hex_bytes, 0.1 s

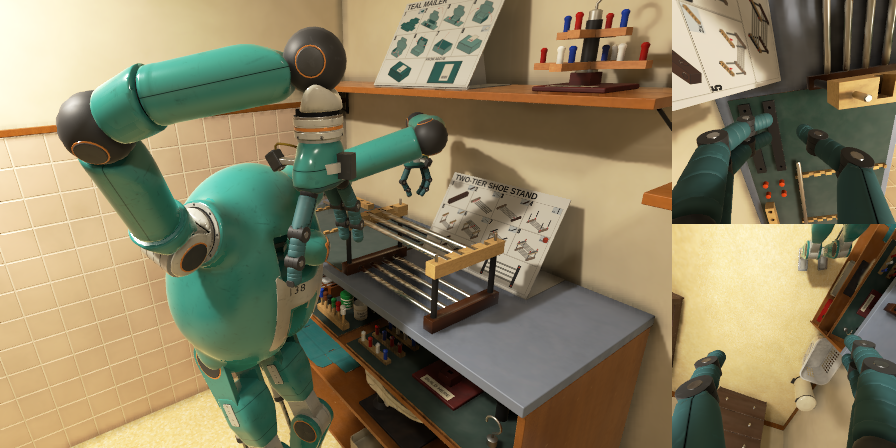R -23 232 513, 0 100 0, 49 0 87, 126, tips 0 -75 146, 12 74 147, -12 74 147. L 258 432 1419, -1 100 -1, -94 -1 -35, 26, tips 0 22 146, 12 -20 147, -12 -21 147. Base. Camera 1485, -1 36 93, 100 4 0

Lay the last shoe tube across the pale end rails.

8008008008008008000008008008008008008008008008007777BE8FF7FE7FE816CB4800800800800800800800800800800800800
